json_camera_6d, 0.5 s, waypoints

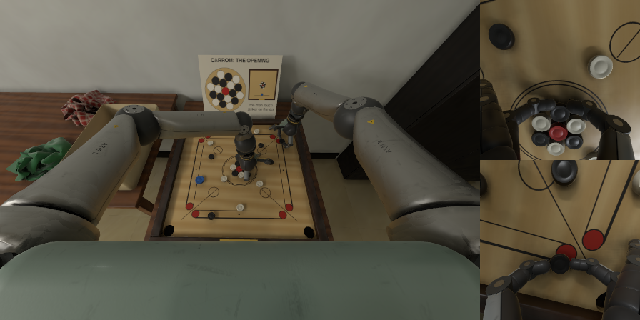R 226 -98 867, -14 57 81, -34 -79 51, 27, tips 0 -23 128, 23 101 131, 0 21 130, -23 103 129. L 49 58 766, 14 52 84, -27 84 -48, 15, tips 0 19 129, 23 -102 130, 0 -14 130, -23 -101 130. Base. Head 0 57. Camera 678, 0 -54 -84
{"right": {"position": [0.226, -0.098, 0.867], "rotation": [-0.932, 0.201, -0.301, -0.335, -0.794, 0.507], "gripper": 0.027, "thumb": [0.000, -0.023, 0.128], "index": [0.023, 0.101, 0.131], "middle": [0.000, 0.021, 0.130], "ring": [-0.023, 0.103, 0.129]}, "left": {"position": [0.049, 0.058, 0.766], "rotation": [0.953, 0.163, -0.256, -0.272, 0.835, -0.478], "gripper": 0.015, "thumb": [0.000, 0.019, 0.129], "index": [0.023, -0.102, 0.130], "middle": [0.000, -0.014, 0.130], "ring": [-0.023, -0.101, 0.130]}, "base": [0.000, 0.000, 0.000], "head": [0.000, 0.995]}

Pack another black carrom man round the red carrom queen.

{"right": {"position": [0.225, -0.105, 0.854], "rotation": [-0.932, 0.200, -0.301, -0.335, -0.793, 0.509], "gripper": 0.009, "thumb": [0.000, -0.018, 0.127], "index": [0.023, 0.088, 0.140], "middle": [0.000, 0.013, 0.128], "ring": [-0.023, 0.092, 0.138]}, "left": {"position": [0.052, 0.051, 0.753], "rotation": [0.953, 0.164, -0.256, -0.272, 0.835, -0.478], "gripper": 0.002, "thumb": [0.000, 0.013, 0.127], "index": [0.023, -0.094, 0.136], "middle": [0.000, -0.007, 0.127], "ring": [-0.023, -0.095, 0.135]}, "base": [0.000, 0.000, 0.000], "head": [0.001, 0.995]}
